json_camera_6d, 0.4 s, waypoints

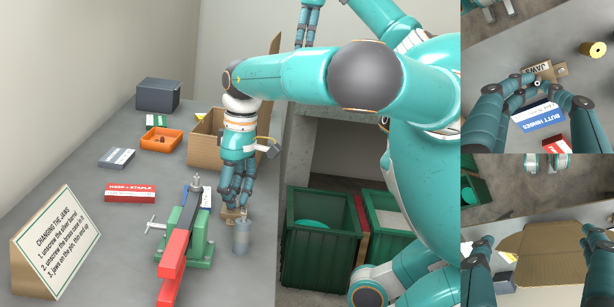R 178 -252 1280, -10 93 35, -23 32 -92, 126, tips 0 -75 146, 12 74 147, -12 74 147. L 8 87 1043, -7 92 38, -49 31 -82, 4, tips 0 12 145, 12 -12 147, -12 -7 146. Base. Camera 480, 10 -93 -35
{"right": {"position": [0.178, -0.252, 1.280], "rotation": [0.968, 0.175, -0.182, -0.231, 0.323, -0.918], "gripper": 0.126, "thumb": [0.000, -0.075, 0.146], "index": [0.012, 0.074, 0.147], "middle": [-0.012, 0.074, 0.147]}, "left": {"position": [0.008, 0.087, 1.043], "rotation": [0.869, 0.241, -0.431, -0.490, 0.305, -0.817], "gripper": 0.004, "thumb": [0.000, 0.012, 0.145], "index": [0.012, -0.012, 0.147], "middle": [-0.012, -0.007, 0.146]}, "base": [0.000, 0.000, 0.000]}

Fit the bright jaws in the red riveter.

{"right": {"position": [0.178, -0.252, 1.280], "rotation": [0.968, 0.175, -0.182, -0.231, 0.323, -0.918], "gripper": 0.126, "thumb": [0.000, -0.075, 0.146], "index": [0.012, 0.074, 0.147], "middle": [-0.012, 0.074, 0.147]}, "left": {"position": [0.008, 0.084, 1.041], "rotation": [0.876, 0.233, -0.423, -0.480, 0.313, -0.820], "gripper": 0.000, "thumb": [0.000, 0.002, 0.141], "index": [0.012, -0.003, 0.144], "middle": [-0.012, -0.001, 0.143]}, "base": [0.000, 0.000, 0.000]}
